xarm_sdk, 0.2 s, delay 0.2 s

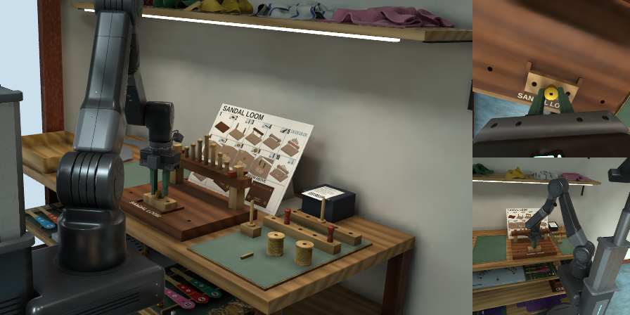R 419 254 77, 0 0 -100, 39 -92 0, 25. Base. Camera -524 -1056 626, 66 70 -26, 73 -68 5
arm.set_servo_cartesian([419.2, 253.7, 77.4, 179.9, 0.2, 22.8])
arm.set_gripper_position(195)
base.move(0.0, 0.0, 0.0)

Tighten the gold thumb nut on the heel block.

arm.set_servo_cartesian([421.1, 253.6, 77.8, 180.0, -0.4, -26.2])
arm.set_gripper_position(149)
